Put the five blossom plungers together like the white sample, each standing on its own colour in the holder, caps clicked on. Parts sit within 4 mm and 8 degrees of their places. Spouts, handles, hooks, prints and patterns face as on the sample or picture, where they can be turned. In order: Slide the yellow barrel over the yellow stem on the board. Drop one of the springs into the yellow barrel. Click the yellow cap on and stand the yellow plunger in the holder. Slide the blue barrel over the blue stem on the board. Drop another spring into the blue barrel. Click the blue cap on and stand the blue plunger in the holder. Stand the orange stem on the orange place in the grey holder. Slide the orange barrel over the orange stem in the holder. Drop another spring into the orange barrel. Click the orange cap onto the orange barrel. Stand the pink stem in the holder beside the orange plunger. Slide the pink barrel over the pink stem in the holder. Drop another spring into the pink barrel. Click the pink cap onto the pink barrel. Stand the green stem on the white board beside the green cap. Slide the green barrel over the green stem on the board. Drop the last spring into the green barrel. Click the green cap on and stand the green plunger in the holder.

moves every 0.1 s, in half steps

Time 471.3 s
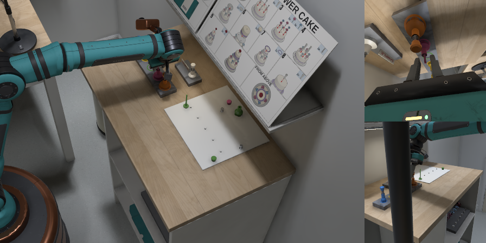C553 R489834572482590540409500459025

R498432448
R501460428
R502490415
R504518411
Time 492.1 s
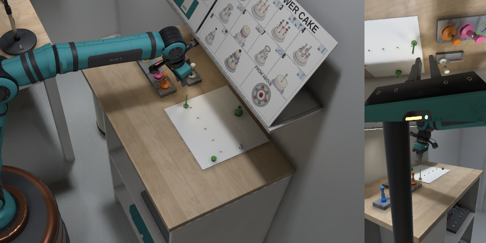C553 R513828544519597514443499582020

R541532445499524499500
R522528469
hold
R501508496
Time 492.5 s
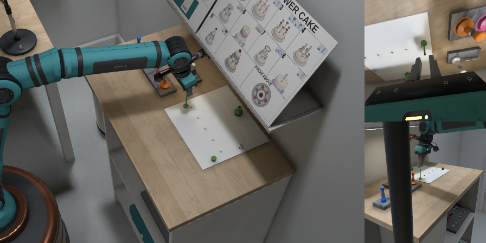C553 R518833539521597513449500586020

hold
hold
hold
R497500500
R497516500500502500500
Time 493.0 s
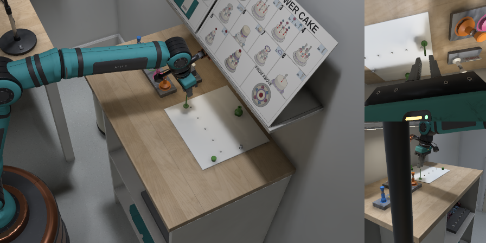C553 R518833539521597512449500586020

R497532500
R497544500
R497544500
R497530500
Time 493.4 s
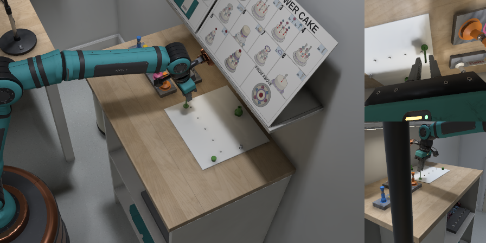C553 R517840539521597512450500587020

R497514500
hold
hold
hold
R497498500500500500480
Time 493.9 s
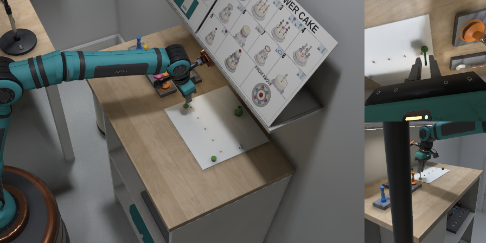C553 R517841539521597512450500587020

hold
hold
hold
R499494499
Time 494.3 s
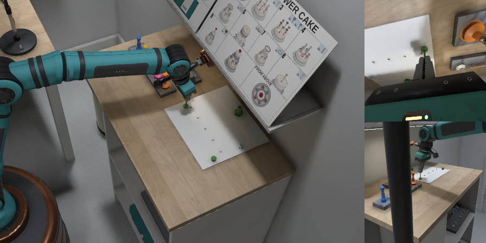C553 R517841539521597512450500587003

R503484491
R508474480
R520472452
R534478421
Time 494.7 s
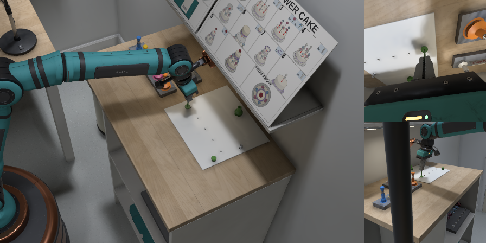C553 R519838534521597512450500587003

R545484398
R552490385
R552492380
R553492378
